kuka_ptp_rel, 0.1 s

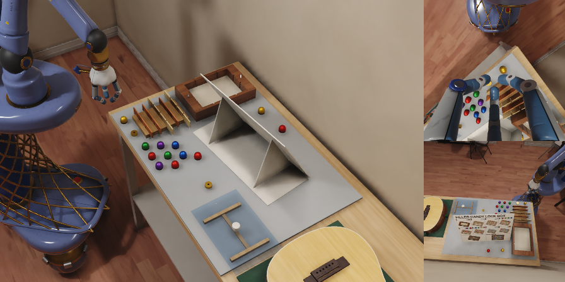R joints -65 13 -71 133 19 44 -79, 368 -2 156, 0 1 -100, 51 86 1, 17, tips 0 -17 147, 14 8 146, -14 8 146. Torso joints 532. Base. Camera 996 -1302 1441, -13 67 -73, 98 19 0

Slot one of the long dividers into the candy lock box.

PTP_REL {A1 0.04, A2 -0.08, A3 -0.06, A4 0.04, A5 -0.05, A6 -0.02, A7 -0.07}
GRIP(16.8)
SET_base({forward -2.5, left 6.3, turn_left -0.30})
